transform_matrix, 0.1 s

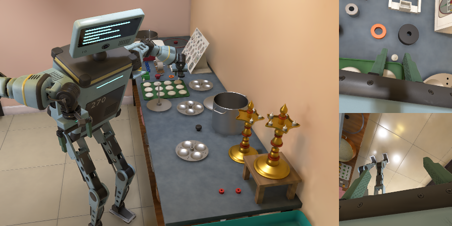R 373 -374 382, 0 0 -100, 0 -100 0, 110. L -95 881 58, -41 43 -81, 73 69 -1, 34. Base. Camera 1300 -945 1169, -53 65 -54, 78 63 0
right matrix: 1.000 0.000 0.001 0.373 0.000 -1.000 0.001 -0.374 0.001 -0.001 -1.000 0.382; gripper: 0.110
left matrix: -0.548 0.728 -0.411 -0.095 0.590 0.685 0.427 0.881 0.593 -0.008 -0.805 0.058; gripper: 0.034
base: 0.000 0.000 0.000

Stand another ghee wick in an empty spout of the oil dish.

right matrix: 1.000 0.000 0.001 0.373 0.000 -1.000 0.001 -0.374 0.001 -0.001 -1.000 0.383
left matrix: -0.548 0.728 -0.412 -0.096 0.589 0.686 0.427 0.886 0.593 -0.008 -0.805 0.046
